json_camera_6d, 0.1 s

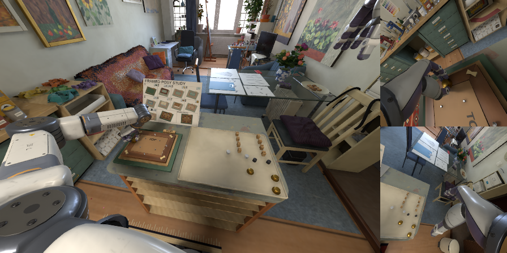R 373 -181 292, 0 75 66, 42 -60 68, 96, tips 15 -12 123, 21 106 124, 4 106 125, -13 107 122, -28 104 102. L -329 74 735, 0 74 67, 100 1 -2, 20, tips 14 -28 124, 24 -63 125, 7 -64 125, -10 -40 66, -21 -39 60. Base. Head 25 41. Camera 600, 0 -75 -66
{"right": {"position": [0.373, -0.181, 0.292], "rotation": [-0.907, -0.277, 0.316, 0.421, -0.598, 0.682], "gripper": 0.096, "thumb": [0.015, -0.012, 0.123], "index": [0.021, 0.106, 0.124], "middle": [0.004, 0.106, 0.125], "ring": [-0.013, 0.107, 0.122], "little": [-0.028, 0.104, 0.102]}, "left": {"position": [-0.329, 0.074, 0.735], "rotation": [0.023, -0.670, 0.742, 1.000, 0.013, -0.019], "gripper": 0.020, "thumb": [0.014, -0.028, 0.124], "index": [0.024, -0.063, 0.125], "middle": [0.007, -0.064, 0.125], "ring": [-0.010, -0.040, 0.066], "little": [-0.021, -0.039, 0.060]}, "base": [0.000, 0.000, 0.000], "head": [0.433, 0.720]}

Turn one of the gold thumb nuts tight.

{"right": {"position": [0.372, -0.181, 0.292], "rotation": [-0.907, -0.278, 0.316, 0.420, -0.599, 0.682], "gripper": 0.096, "thumb": [0.015, -0.012, 0.123], "index": [0.021, 0.106, 0.124], "middle": [0.004, 0.106, 0.125], "ring": [-0.013, 0.107, 0.122], "little": [-0.028, 0.104, 0.102]}, "left": {"position": [-0.329, 0.075, 0.735], "rotation": [-0.272, -0.635, 0.723, 0.962, -0.181, 0.204], "gripper": 0.018, "thumb": [0.015, -0.028, 0.124], "index": [0.024, -0.060, 0.125], "middle": [0.007, -0.061, 0.125], "ring": [-0.010, -0.040, 0.066], "little": [-0.021, -0.039, 0.059]}, "base": [0.000, 0.000, 0.000], "head": [0.433, 0.720]}
